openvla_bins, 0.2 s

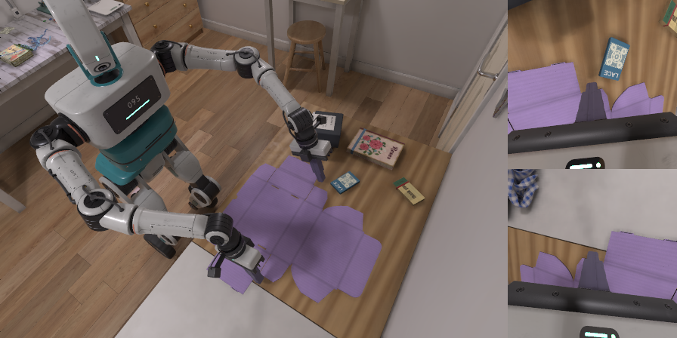R 13 321 894, 37 69 62, -75 -18 64, 0. L 238 30 1076, 38 68 62, 75 17 -64, 0. Base. Camera 1728, -10 -58 -81

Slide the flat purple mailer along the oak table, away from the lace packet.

128 135 140 128 128 128 0 127 137 139 128 128 128 0 128 128 128
